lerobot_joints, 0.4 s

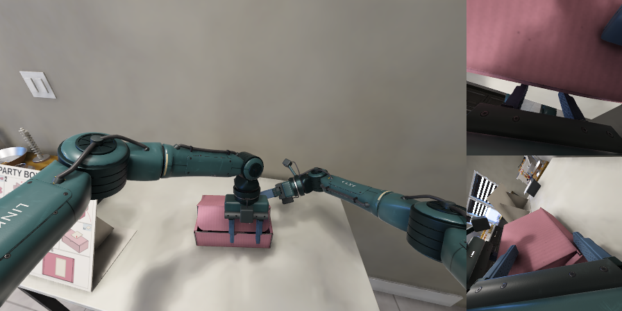R joints 68 28 -91 47 -21 63 118, 584 -87 887, 3 93 -37, 74 -27 -62, 110. L joints 91 0 -112 68 116 -78 60, 431 -36 887, -30 2 -96, -4 -100 -1, 60. Torso joints 412. Base. Camera 118 -1 1360, 84 -1 -54, -1 -100 0
{"right_j1.pos": 67.8, "right_j2.pos": 28.0, "right_j3.pos": -91.2, "right_j4.pos": 46.6, "right_j5.pos": -21.0, "right_j6.pos": 62.7, "right_j7.pos": 117.7, "right_grip.pos": 100, "left_j1.pos": 91.3, "left_j2.pos": 0.0, "left_j3.pos": -112.4, "left_j4.pos": 68.1, "left_j5.pos": 115.6, "left_j6.pos": -78.3, "left_j7.pos": 59.8, "left_grip.pos": 54, "t1.pos": 411.5, "forward.pos": 0.0, "left.pos": 0.0, "turn_left.pos": 0.0}

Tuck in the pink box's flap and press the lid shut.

{"right_j1.pos": 67.4, "right_j2.pos": 27.7, "right_j3.pos": -91.4, "right_j4.pos": 46.4, "right_j5.pos": -21.2, "right_j6.pos": 63.2, "right_j7.pos": 117.3, "right_grip.pos": 100, "left_j1.pos": 94.2, "left_j2.pos": 0.3, "left_j3.pos": -116.4, "left_j4.pos": 72.6, "left_j5.pos": 107.1, "left_j6.pos": -68.4, "left_j7.pos": 65.9, "left_grip.pos": 54, "t1.pos": 413.2, "forward.pos": 0.1, "left.pos": 0.1, "turn_left.pos": 0.0}
